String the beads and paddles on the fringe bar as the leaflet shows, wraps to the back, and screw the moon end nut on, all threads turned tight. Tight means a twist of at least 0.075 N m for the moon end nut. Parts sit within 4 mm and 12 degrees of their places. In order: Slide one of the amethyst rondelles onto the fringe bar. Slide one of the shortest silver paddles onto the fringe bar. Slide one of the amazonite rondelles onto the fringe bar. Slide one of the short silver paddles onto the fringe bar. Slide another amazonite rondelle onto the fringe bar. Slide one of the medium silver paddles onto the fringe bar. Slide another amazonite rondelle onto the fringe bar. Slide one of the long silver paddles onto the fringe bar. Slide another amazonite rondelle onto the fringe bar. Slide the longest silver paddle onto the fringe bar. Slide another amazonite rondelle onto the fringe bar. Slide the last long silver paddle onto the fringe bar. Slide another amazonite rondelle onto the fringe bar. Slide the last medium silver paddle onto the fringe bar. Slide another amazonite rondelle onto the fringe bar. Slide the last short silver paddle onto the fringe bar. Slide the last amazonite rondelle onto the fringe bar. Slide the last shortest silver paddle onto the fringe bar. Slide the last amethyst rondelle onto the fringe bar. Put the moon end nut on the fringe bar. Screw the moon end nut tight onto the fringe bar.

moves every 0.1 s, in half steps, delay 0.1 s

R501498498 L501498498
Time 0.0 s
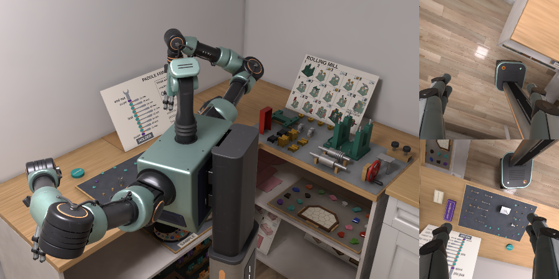C531 R467712678500600500461500408126t500425646i512574647m488574647e536691691 L389744515500600500539500592126t500575645i512426647m488426647e425672445

R503496500e500498500 L501496498
R504490498e497496503 L501490498e500492500
R501480498e497486503 L503480500e498484499
R501470498e500472500 L503470500e498474499
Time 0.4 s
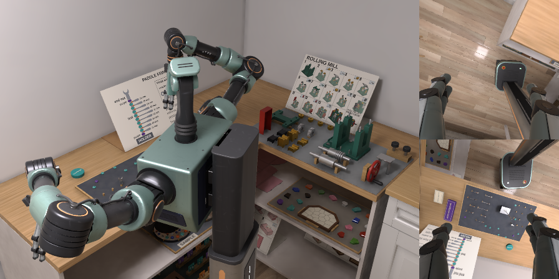C531 R467712678500600500461500408126t500425646i512574647m488574647e536690690 L389743515500600500539500592126t500575645i512426647m488426647e425671445

R503462497e499464502 L503464500e498464499
R503454497e505448494 L501456498e502454501
R503446500e517422483 L501446498e506444505
R501446498e518418478 L503446497e509442505
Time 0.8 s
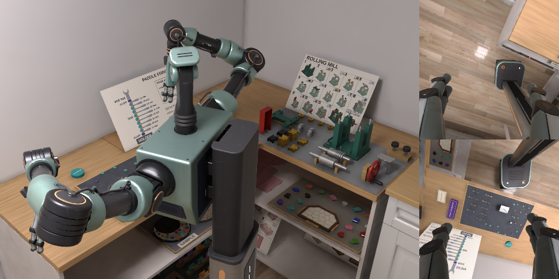C531 R467703678500600500460500408126t500425646i512574647m488574647e537682690 L389734515500600500539500592126t500575645i512426647m488426647e425664445

R503446497e513428485 L504448498e506446505
R501452498e503450497 L503454500e502454501
R500454500e499460502 L500454500e500456500
R500456500e497460503 L500456500e498458499
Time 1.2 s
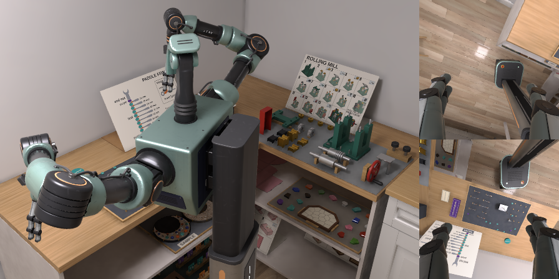C531 R467693677500600500461500408126t500425646i512574647m488574647e539667687 L389725515500600500539500592126t500575645i512426647m488426647e426652446

R501454498e500456500 L501454498e500456500
R503454497e501454498 L504454498e502454501
R504452498e503450497 L504450498e502452501
R504454498e500456500 L504454498e500456500
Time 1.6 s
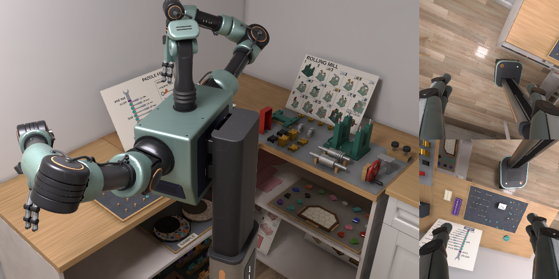C531 R467683678500600500461500408126t500425646i512574647m488574647e539658687 L389714515500600500539500592126t500575645i512426647m488426647e426643446

R501458498e497464503 L501460498e498462499
R501456498e500458500 L501456498e500458500
R501458498e499460502 L501458498e500458500
R503454500e501456498 L501456498e502456501
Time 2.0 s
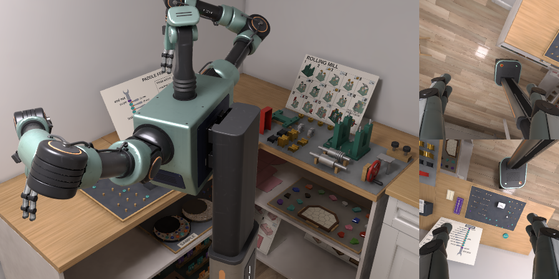C531 R467675678500600500461500408126t500425646i512574647m488574647e539649687 L389706515500600500539500592126t500575645i512426647m488426647e426634446

R504456498e499462502 L503458500e498460499
R503456497e499460502 L503456500e500458500
R503454497e501454498 L503454500e500454500
R501454498e500456500 L501454498e500456500
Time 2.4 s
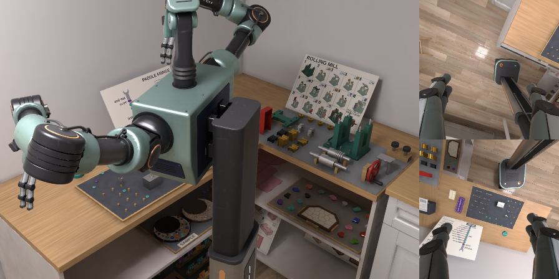C531 R467665677500600500461500408126t500425646i512574647m488574647e539640687 L389696515500600500539500592126t500575645i512426647m488426647e426625446

R503456500e497462503 L503456497e498460499
R501456498e499460502 L501456498e498460499
R501452498e503452497 L503452500e502454501
R504454498e500456500 L503454500e500456500
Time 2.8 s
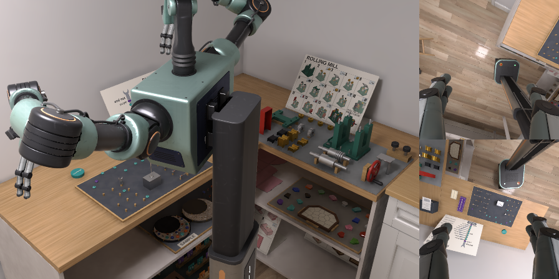C531 R467656678500600500461500408126t500425646i512574647m488574647e539631687 L389687515500600500539500592126t500575645i512426647m488426647e426616446

R504456498e497464503 L504456498e498460499
R503462497e487484515 L503464497e494468495
R501470498e477508525 L501470498e489478494
R500480500e483508517 L502480501e494486495
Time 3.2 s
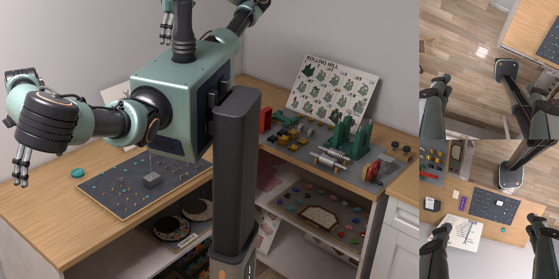C531 R467647677500600500461500408126t500425646i512574647m488574647e538623688 L389679515500600500539500592126t500575645i512426647m488426647e426608446

Re496500505
hold
L504496495
hold
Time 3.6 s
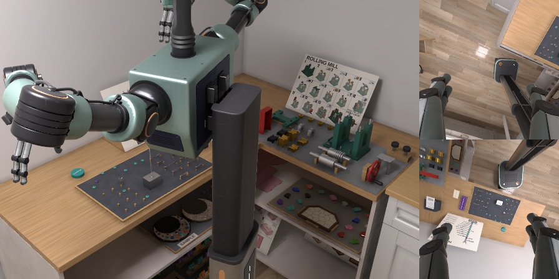C531 R467646678500600500461500408126t500425646i512574647m488574647e536625691 L389677515500600500539500592126t500575645i512426647m488426647e425605446

hold
hold
B500498496
R503498500 B500495489
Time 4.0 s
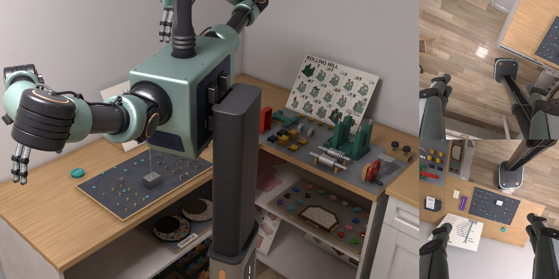C531 R467646677500600500461500408126t500425646i512574647m488574647e536624690 L389677515500600500539500592126t500575645i512426647m488426647e425606445

B500490479
B499486470
B499481460
B498477452
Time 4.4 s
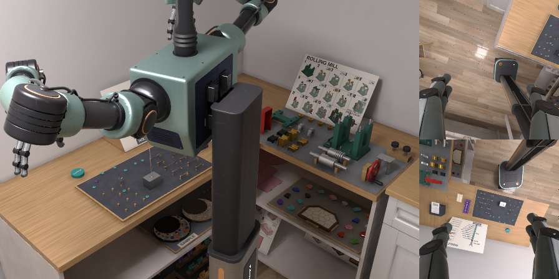C531 R475645681501600500455501410126t500425646i512574647m488574647e545624691 L388678523500600500544500590126t500575645i512426647m488426647e420606452

B498473443
B497471436
B497469431
B497466426
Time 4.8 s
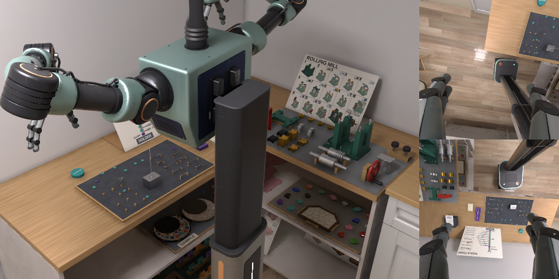C531 R500646693500600500442500419126t500425646i512574647m488574647e571624691 L389677551500600500558500581126t500575645i512426647m488426647e409606475

B497463421
B496462418
B496462417
B496461417
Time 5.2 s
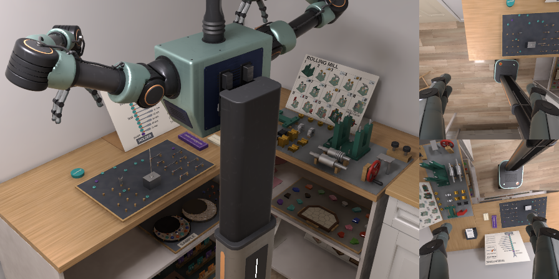C531 R543646701500600500423500436126t500425646i512574647m488574647e606624683 L399677592500600500577500564126t500575645i512426647m488426647e400606509

B496460415
B496461416
B496465422
B496466424
